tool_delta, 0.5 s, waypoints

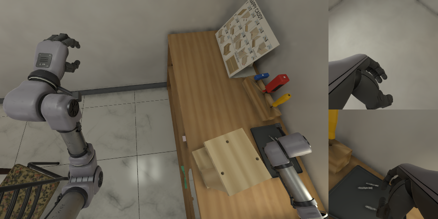R 562 703 129, 1 100 5, 99 -1 12, 6, tips 15 31 108, 22 62 109, 5 43 74, -11 40 66, -27 38 60. L -293 358 360, -4 67 74, -9 74 -67, 36, tips 15 -21 124, 23 -72 125, 5 -73 125, -13 -72 122, -34 -74 110. Base. Head 0 66. Camera 1570, 0 91 41, 100 0 0

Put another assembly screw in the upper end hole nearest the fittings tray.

R459499542501495512499t500500500i500499501m500500500r500500500l500500500 L500500500500500500499t500500500i500500500m500499499r500500500l500500500 B500500500
